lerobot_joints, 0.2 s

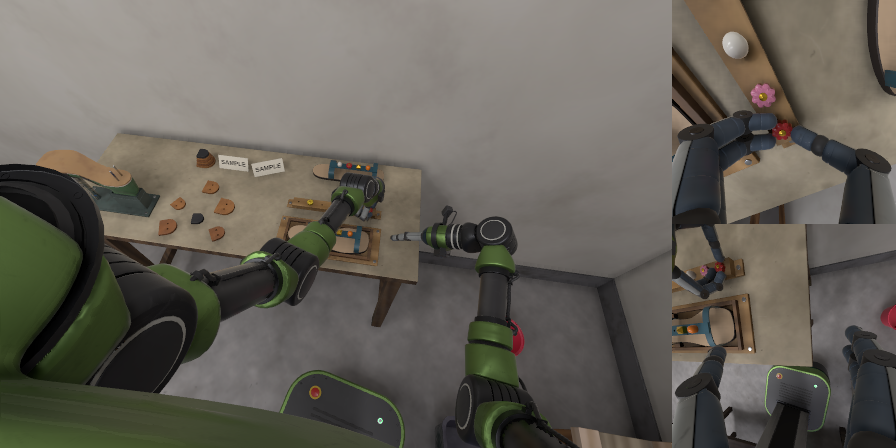R joints -5 11 83 57 -86 79, 572 -45 113, 23 31 -92, 20 -94 -26, 126, tips 0 -75 146, 12 74 147, -12 74 147. L joints -7 27 49 16 -33 159, 690 131 20, 8 -3 -100, 95 -31 8, 13, tips 0 15 129, 12 -15 130, -12 -15 130. Torso joints 712. Camera 98 24 922, 48 18 -86, 36 -93 0
{"right_j1.pos": -5.1, "right_j2.pos": 11.4, "right_j3.pos": 82.9, "right_j4.pos": 56.9, "right_j5.pos": -85.6, "right_j6.pos": 78.7, "right_grip.pos": 100, "right_thumb_x.pos": 0.0, "right_thumb_y.pos": -74.8, "right_thumb_z.pos": 145.6, "right_index_x.pos": 11.5, "right_index_y.pos": 73.6, "right_index_z.pos": 146.7, "right_middle_x.pos": -11.5, "right_middle_y.pos": 73.6, "right_middle_z.pos": 146.7, "left_j1.pos": -6.6, "left_j2.pos": 26.9, "left_j3.pos": 49.3, "left_j4.pos": 15.5, "left_j5.pos": -32.7, "left_j6.pos": 158.8, "left_grip.pos": 11, "left_thumb_x.pos": 0.0, "left_thumb_y.pos": 15.3, "left_thumb_z.pos": 128.7, "left_index_x.pos": 11.5, "left_index_y.pos": -15.4, "left_index_z.pos": 130.3, "left_middle_x.pos": -11.5, "left_middle_y.pos": -14.8, "left_middle_z.pos": 130.0, "t1.pos": 712.2}

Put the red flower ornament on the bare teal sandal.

{"right_j1.pos": -5.1, "right_j2.pos": 11.4, "right_j3.pos": 82.9, "right_j4.pos": 56.9, "right_j5.pos": -85.6, "right_j6.pos": 78.7, "right_grip.pos": 100, "right_thumb_x.pos": 0.0, "right_thumb_y.pos": -74.8, "right_thumb_z.pos": 145.6, "right_index_x.pos": 11.5, "right_index_y.pos": 73.6, "right_index_z.pos": 146.8, "right_middle_x.pos": -11.5, "right_middle_y.pos": 73.6, "right_middle_z.pos": 146.8, "left_j1.pos": -6.6, "left_j2.pos": 26.9, "left_j3.pos": 49.0, "left_j4.pos": 15.7, "left_j5.pos": -32.5, "left_j6.pos": 158.6, "left_grip.pos": 0, "left_thumb_x.pos": 0.0, "left_thumb_y.pos": 12.6, "left_thumb_z.pos": 127.2, "left_index_x.pos": 11.5, "left_index_y.pos": -12.5, "left_index_z.pos": 129.4, "left_middle_x.pos": -11.5, "left_middle_y.pos": -12.0, "left_middle_z.pos": 129.1, "t1.pos": 712.1}
